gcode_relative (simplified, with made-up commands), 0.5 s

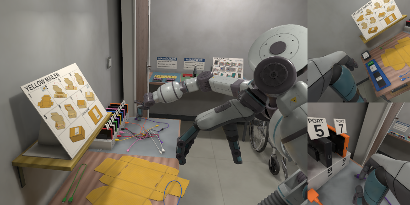R 824 -773 11, 24 8 -97, 24 -97 -2, 9, tips 24 37 133, 26 78 133, 9 54 93. L 456 451 479, 0 0 -100, -100 0 0, 119, tips 21 14 152, 30 -130 154, 6 -130 154. Base. Camera 566 998 825, 7 -94 -35, -100 -8 2

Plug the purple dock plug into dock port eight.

T1 G91 G1 X3.6 Y-4.9 Z-0.2 A0.0 B0.0 C0.0 S13.7
T1 M100 (index) -0.3 2.6 1.6
